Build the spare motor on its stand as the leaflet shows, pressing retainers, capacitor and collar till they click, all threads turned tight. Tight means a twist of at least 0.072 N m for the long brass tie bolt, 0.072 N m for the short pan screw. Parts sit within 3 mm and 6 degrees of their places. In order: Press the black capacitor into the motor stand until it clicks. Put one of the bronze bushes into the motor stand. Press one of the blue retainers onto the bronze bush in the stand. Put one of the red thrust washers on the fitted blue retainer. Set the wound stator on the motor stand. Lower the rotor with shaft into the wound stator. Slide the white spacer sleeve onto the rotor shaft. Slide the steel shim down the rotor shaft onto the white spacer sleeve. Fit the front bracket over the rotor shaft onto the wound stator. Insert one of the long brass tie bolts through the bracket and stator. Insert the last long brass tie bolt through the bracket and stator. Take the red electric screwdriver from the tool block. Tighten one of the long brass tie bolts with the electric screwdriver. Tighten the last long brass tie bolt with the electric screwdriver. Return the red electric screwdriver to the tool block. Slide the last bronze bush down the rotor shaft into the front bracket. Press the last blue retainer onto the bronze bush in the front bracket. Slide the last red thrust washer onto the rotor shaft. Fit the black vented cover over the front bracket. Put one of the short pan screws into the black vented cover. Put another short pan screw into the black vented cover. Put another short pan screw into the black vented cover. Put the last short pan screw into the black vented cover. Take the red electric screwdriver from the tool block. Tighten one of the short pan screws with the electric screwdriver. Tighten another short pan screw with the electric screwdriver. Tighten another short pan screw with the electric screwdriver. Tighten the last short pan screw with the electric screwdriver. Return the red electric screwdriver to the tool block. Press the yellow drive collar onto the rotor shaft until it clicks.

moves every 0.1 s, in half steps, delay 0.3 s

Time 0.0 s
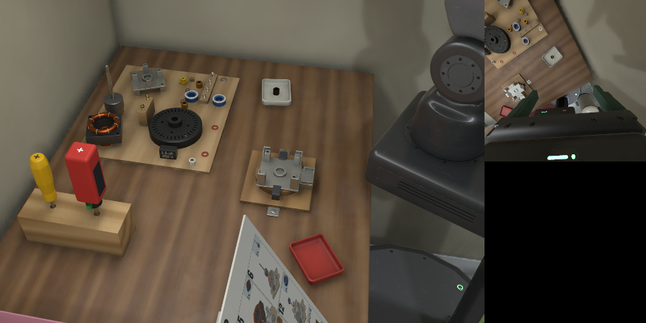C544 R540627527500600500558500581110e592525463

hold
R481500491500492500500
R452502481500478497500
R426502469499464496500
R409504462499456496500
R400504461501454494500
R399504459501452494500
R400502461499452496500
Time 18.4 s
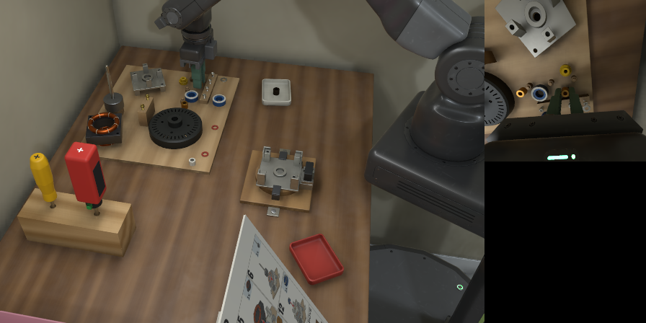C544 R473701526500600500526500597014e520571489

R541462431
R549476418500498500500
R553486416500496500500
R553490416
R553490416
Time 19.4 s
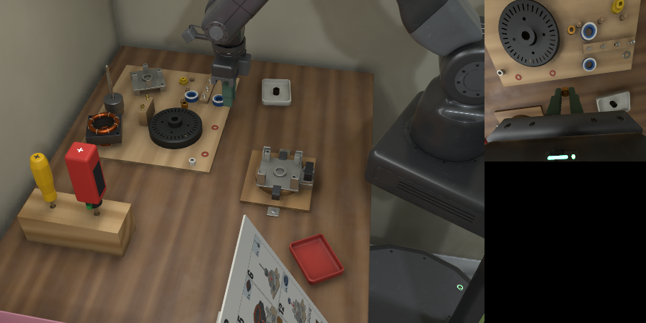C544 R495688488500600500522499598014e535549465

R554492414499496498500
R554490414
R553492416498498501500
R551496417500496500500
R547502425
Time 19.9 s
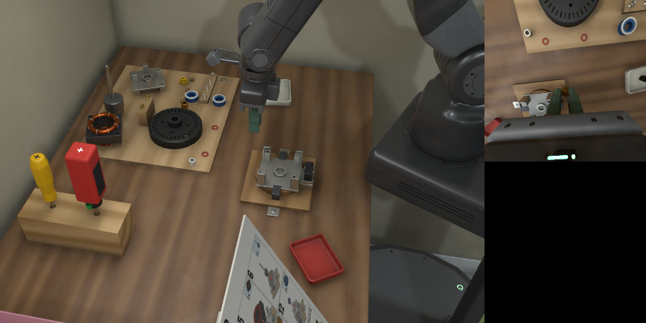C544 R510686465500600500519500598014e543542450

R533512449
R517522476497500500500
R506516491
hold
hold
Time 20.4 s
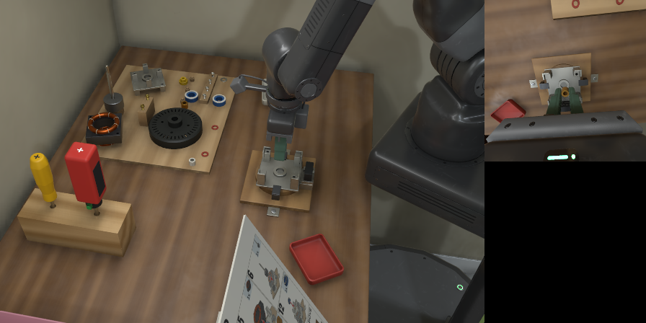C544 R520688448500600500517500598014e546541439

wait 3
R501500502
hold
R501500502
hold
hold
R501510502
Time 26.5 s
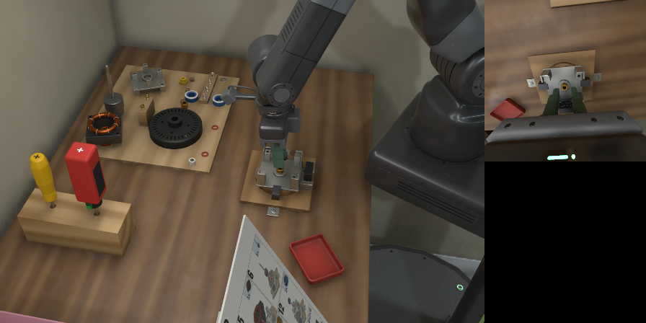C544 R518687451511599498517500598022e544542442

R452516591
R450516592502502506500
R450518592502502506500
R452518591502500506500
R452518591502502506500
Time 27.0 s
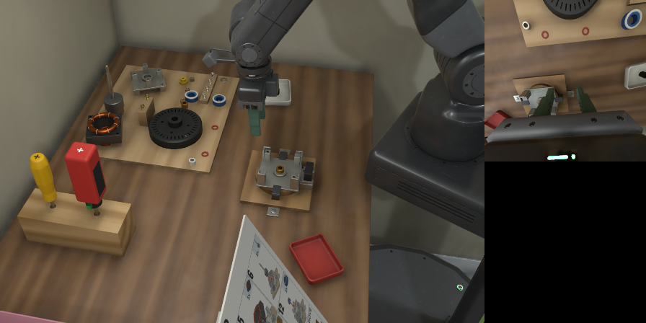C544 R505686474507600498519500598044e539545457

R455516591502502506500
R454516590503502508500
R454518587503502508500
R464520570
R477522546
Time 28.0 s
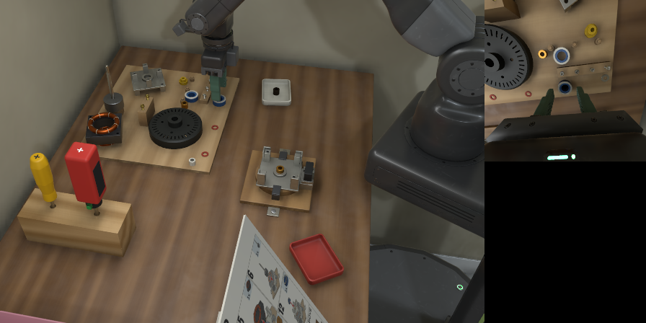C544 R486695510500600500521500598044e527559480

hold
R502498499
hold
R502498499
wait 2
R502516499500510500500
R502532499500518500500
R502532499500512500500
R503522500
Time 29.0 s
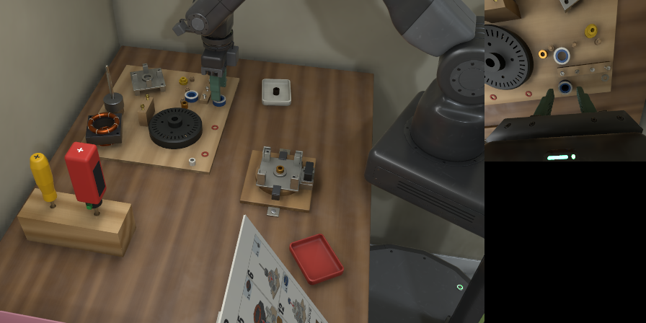C544 R486696510500600500524500597044e526560480

R503510500
hold
hold
R502498499500500500479
hold
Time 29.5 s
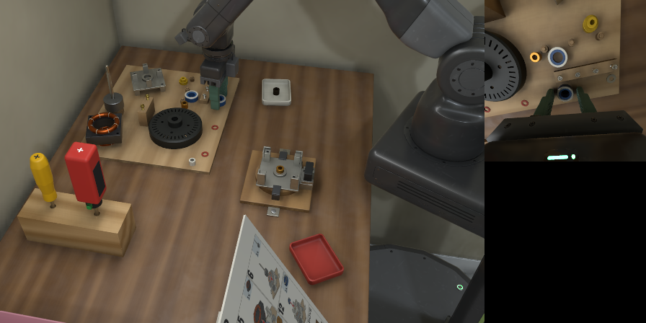C544 R486702510500600500529500596044e523563481

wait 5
R503500500500500500492
hold
hold
R506470491
R512444479
R528440453501498502500
R540454429500496500500
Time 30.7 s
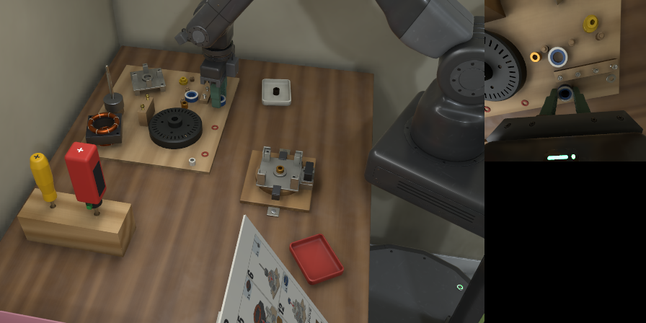C544 R486701510501600500529500596030e524562480

R545468416500494500500
R549478411
R552480411500496500500
R552480411497494500500
R549480411497494500500
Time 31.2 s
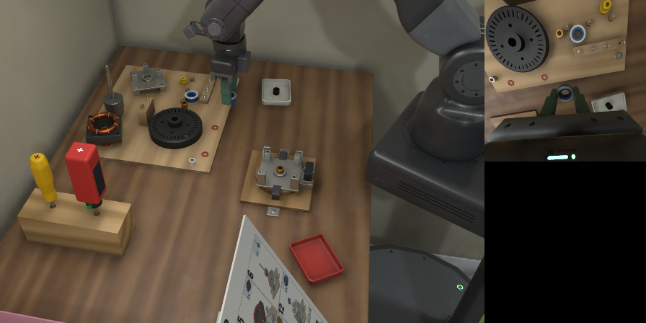C544 R495689493500600501526499597030e535549467

R549480411500494500500
R551482409500494500500
R550482412
R549484413497496500500
R546492420497494500500
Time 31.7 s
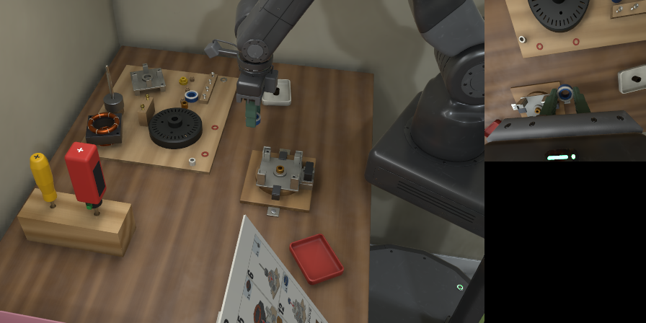C544 R508684468500600501521499598030e546540451

R534506444
R518518470
R506516488
hold
hold
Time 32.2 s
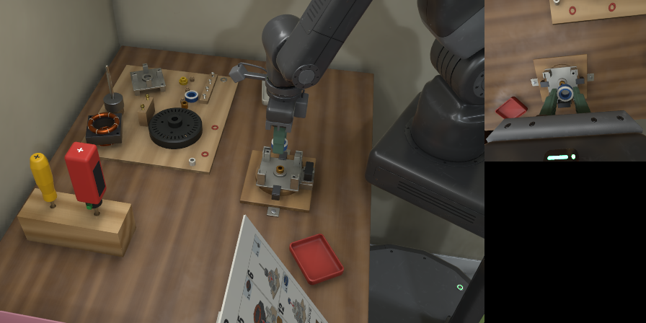C544 R520682449500600500517500598030e552538440

hold
hold
hold
R500500503
hold
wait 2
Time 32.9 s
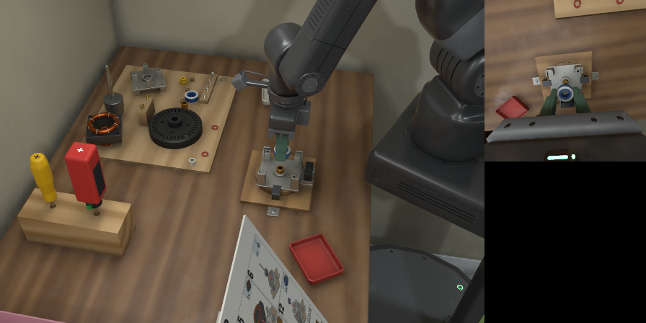C544 R520684448500600500518500598030e551538440

R501512502
R501528502
R501540502
R501542502
R503528500
R503514500
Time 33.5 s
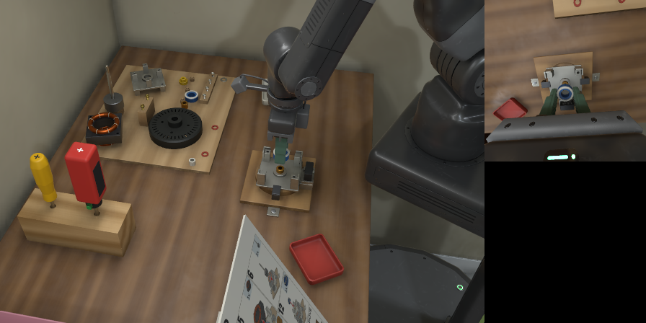C544 R519688448500600500518500598030e545542438

R503508500
R501506502
hold
R501500502
hold
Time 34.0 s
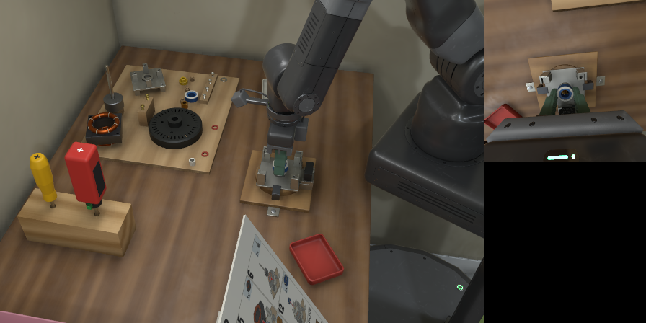C544 R520694448500600500518500598030e539546437

hold
R503504500
R503508500
R503510500
R503510500
R503514500
R503518500
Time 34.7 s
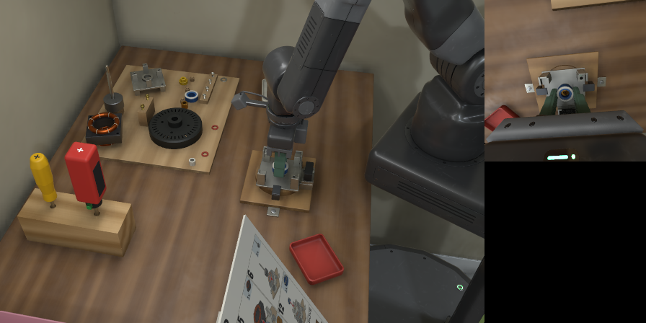C544 R520696448500600500518500598030e538547436

R501520502
R501522502
hold
hold
R501518502
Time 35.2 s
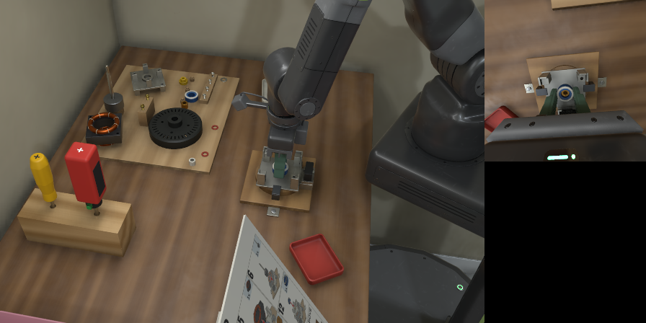C544 R520696448499600500517500598030e537548436

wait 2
R501510502
R501502502
R501498502
R501496502
hold
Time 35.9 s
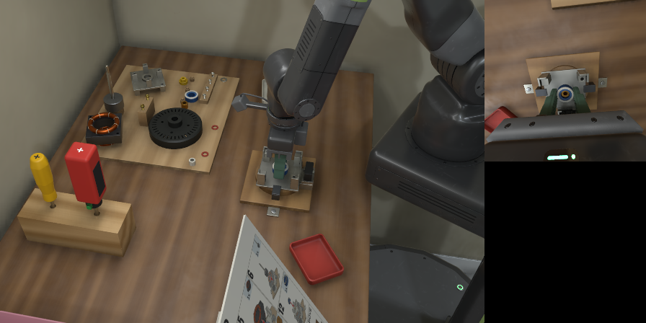C544 R520697448500600500517500598030e537548436

hold
R501494502500500500510
R501494502500500500508
hold
hold
hold
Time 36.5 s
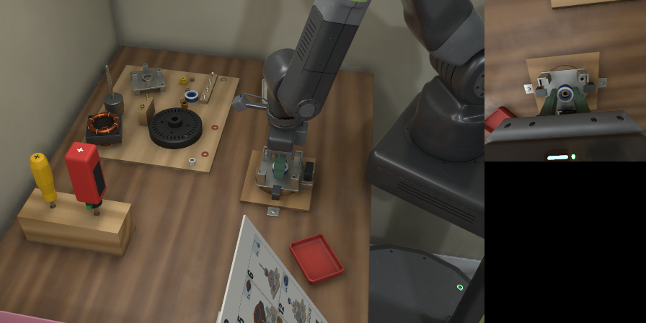C544 R520697448500600500517500598030e537548436

hold
R500484503
R497452507
R481444526500500500481
R455462554500502500500
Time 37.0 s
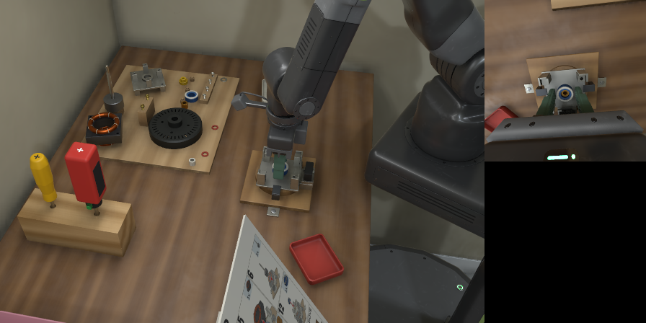C544 R519695448500600500517500598038e539546437

R435488574
R428506581500504500500
R426516582
R429520583502504499500
R431520582
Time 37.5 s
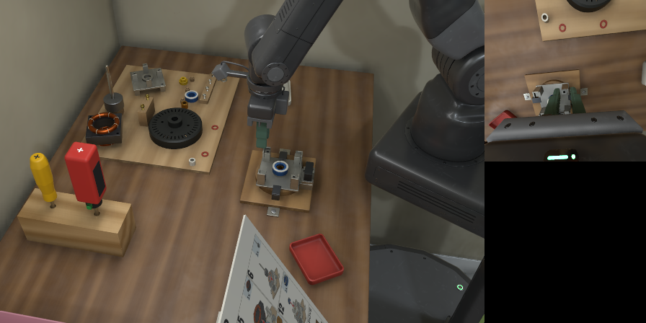C544 R506687463500600499519501598019e541543450

R429522580501504502500
R440528568
R462538547
R480532524
R494514509
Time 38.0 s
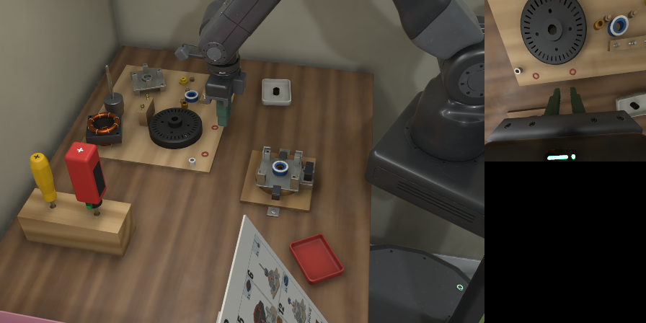C544 R487693484500600499522501597019e528554463

hold
hold
hold
hold
hold
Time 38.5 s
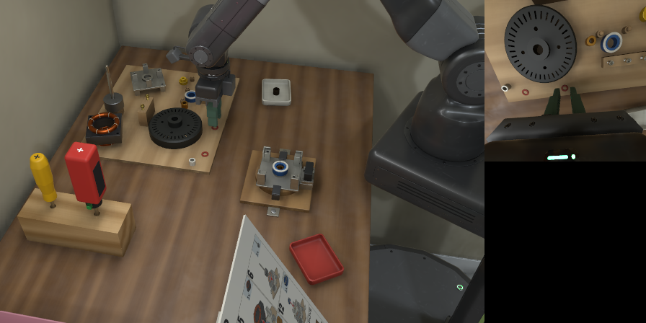C544 R484698487500600500522500597019e524558465

R503498498
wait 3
R503516500
R503532500
R500526500
R500512500
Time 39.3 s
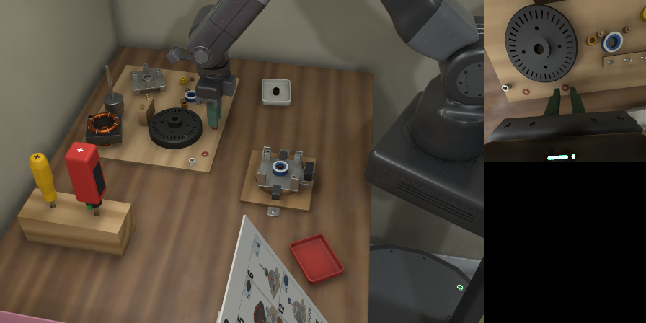C544 R485699487500600500522500597019e523559465

hold
hold
R503502500
R503500500
hold
R503500500500500500494
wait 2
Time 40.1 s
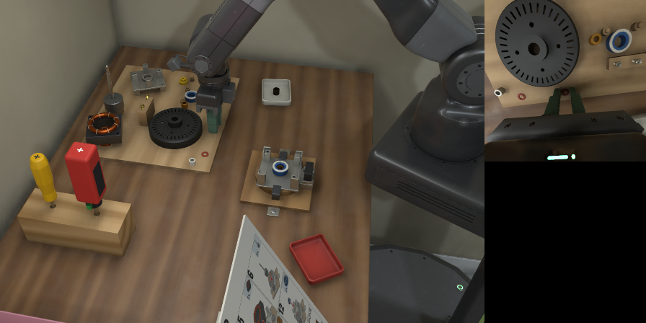C544 R484703487500600500522500597019e521562466

hold
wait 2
R507472495
R513448488
R531442468
R549452448500498500500
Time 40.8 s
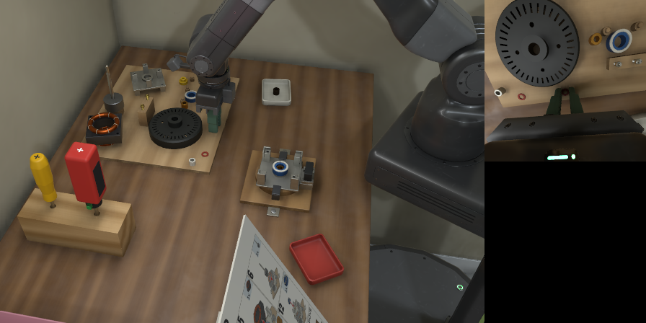C544 R485701487500600500522500597014e523560465

R561466434500496500500
R566480431
R566486431500498500500
R565488429500496500500
R566488428
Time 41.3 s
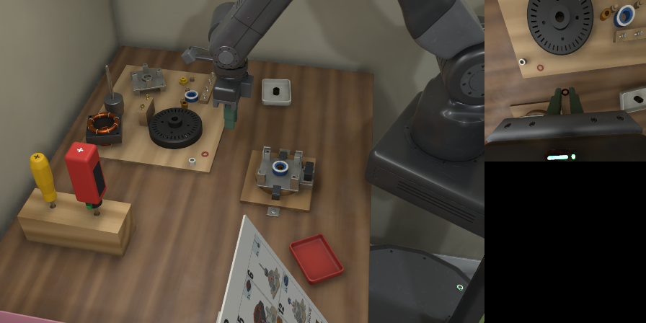C544 R497690473500600500521500598014e535548456

R566488431499498498500
R563496433497496500500
R556508440
R536520462
R517528483
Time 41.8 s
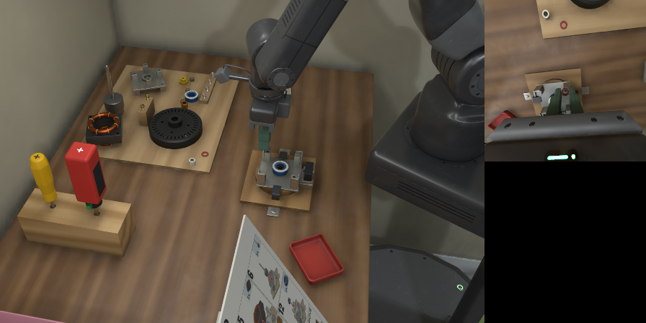C544 R515687453500600500518500598014e545542443

R505520497
hold
hold
hold
hold
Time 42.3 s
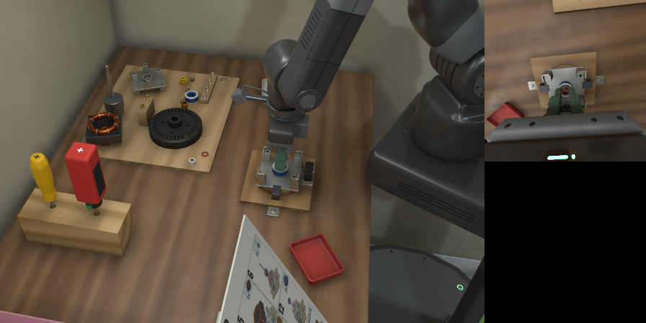C544 R520692448500600500517500598014e542544437

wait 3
R501502502
R501506502
R501508502
R501508502
hold
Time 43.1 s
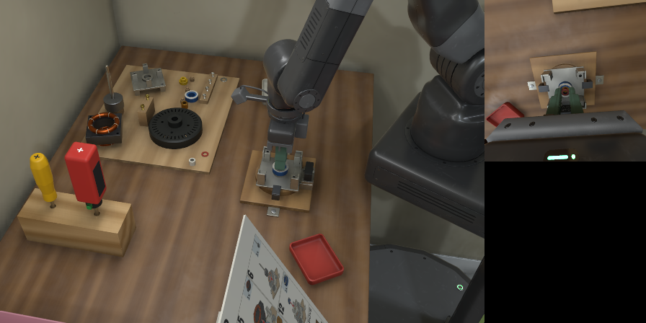C544 R520693448500600500517500598014e541545437

hold
R501500502500500500507
hold
hold
hold
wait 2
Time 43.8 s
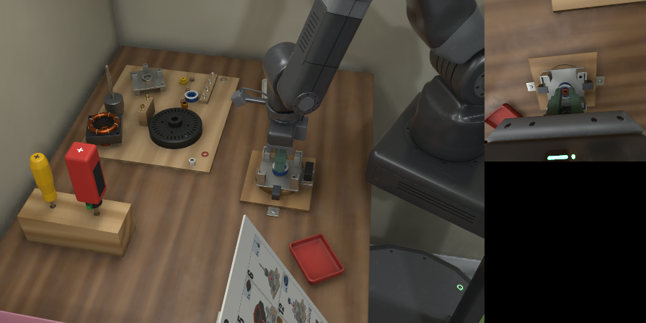C544 R520693448500600500517500598018e540545437

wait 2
R486476505
R468454511500502500540
R445462520500518500540
R427482525500536500540
R411494530500542500540
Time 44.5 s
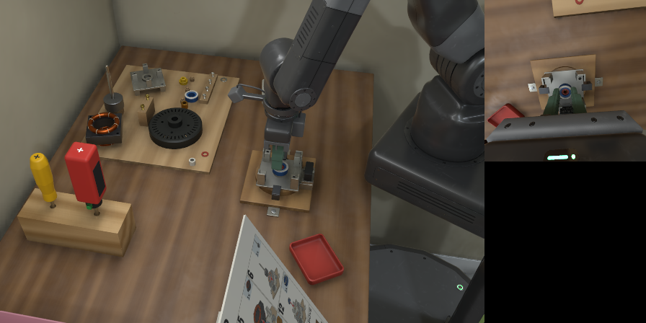C544 R516689449500600500518500598021e544542440

R405498532500540500540
R401500534500540500524
R401500534501538502500
R403500533501538502500
R402500531501538502500
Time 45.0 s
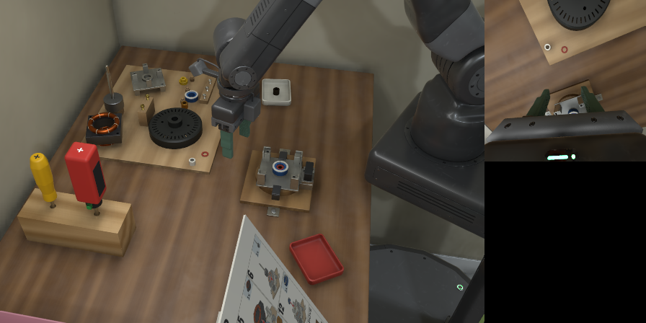C544 R492686457501600499552500585061e536547446

R400498532500538500500
R401498534500538500500
R403500533501540502500
R403500533501540502500
R403498533500538503500
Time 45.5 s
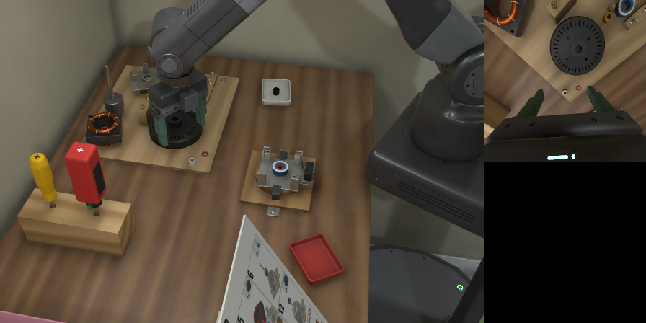C544 R464687466501600500579499561086e523558452

R403498533500538503500
R408500529501544502500
R418500527500546500500
R430498523500530503500
R447498518500510503500
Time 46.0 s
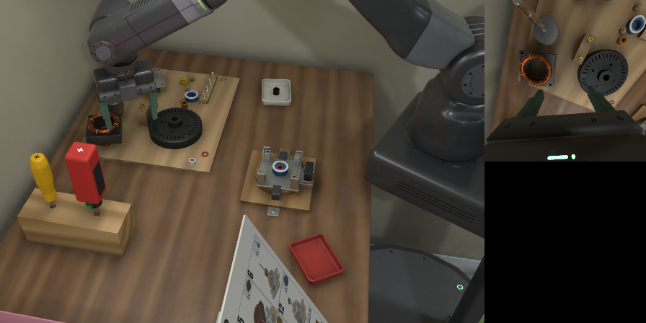C544 R436687475501600500597499526086e510575457

R471498511
hold
R502498499501500502500
R503498500
R503502500
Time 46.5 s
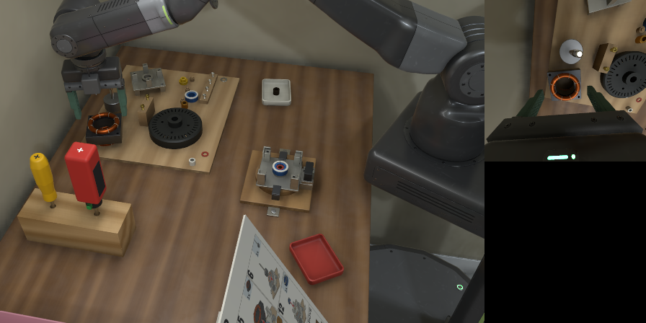C544 R424687479500600500599500512086e504586459

R503518500
R503536500
R503544500
R503542500
R503530500
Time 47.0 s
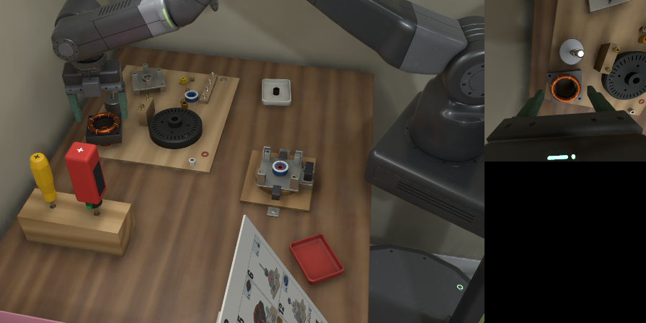C544 R424691478500600500599500512086e503588459

R502518499
hold
R503502500
R503498500500500500479
hold
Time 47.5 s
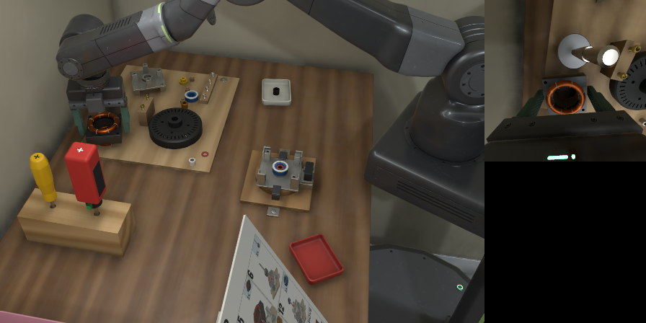C544 R424699478500600500599500512086e502592459

hold
hold
hold
hold
hold
